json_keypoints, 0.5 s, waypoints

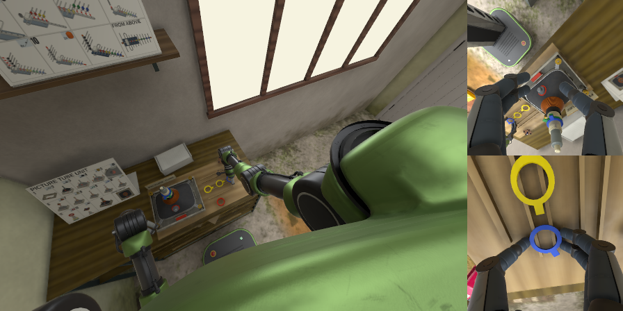R 487 -194 828, 0 0 -100, 99 -10 0, 46, tips 0 -32 145, 12 31 147, -12 30 146. L 349 270 1073, 0 0 -100, 76 65 0, 46, tips 0 31 145, 12 -31 147, -12 -31 146. Base. Camera 95 -30 1820, 47 -23 -85, -43 -90 0
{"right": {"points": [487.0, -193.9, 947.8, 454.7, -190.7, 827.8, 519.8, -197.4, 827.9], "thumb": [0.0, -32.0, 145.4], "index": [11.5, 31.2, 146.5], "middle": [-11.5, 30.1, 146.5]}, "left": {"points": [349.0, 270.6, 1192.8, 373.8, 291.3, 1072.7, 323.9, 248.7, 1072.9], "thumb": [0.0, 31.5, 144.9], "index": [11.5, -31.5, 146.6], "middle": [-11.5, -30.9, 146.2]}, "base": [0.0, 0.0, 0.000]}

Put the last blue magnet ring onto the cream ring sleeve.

{"right": {"points": [487.6, -192.1, 963.8, 464.5, -189.7, 843.7, 511.7, -194.7, 843.9], "thumb": [0.0, -20.5, 142.6], "index": [11.5, 21.5, 144.6], "middle": [-11.5, 21.6, 144.6]}, "left": {"points": [348.7, 271.2, 1192.4, 373.6, 291.8, 1072.3, 323.6, 249.1, 1072.6], "thumb": [0.0, 31.5, 144.8], "index": [11.5, -31.4, 146.7], "middle": [-11.5, -31.5, 146.1]}, "base": [0.0, 0.5, 0.000]}
